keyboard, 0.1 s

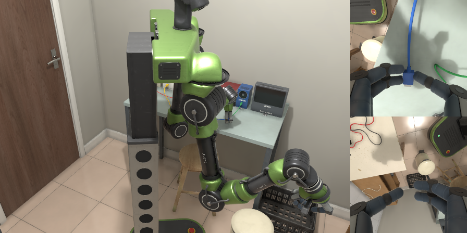R 474 805 701, 18 95 26, -83 0 56, 18, tips 0 -18 130, 12 17 131, -12 17 131. L 338 968 1502, 12 99 5, 6 -5 100, 15, tips 0 16 130, 12 -16 129, -12 -16 130. Base. Camera 1003, 1 53 85, 100 -2 0

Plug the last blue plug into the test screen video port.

L> a2 w2 x15 B 1 0 -0.2
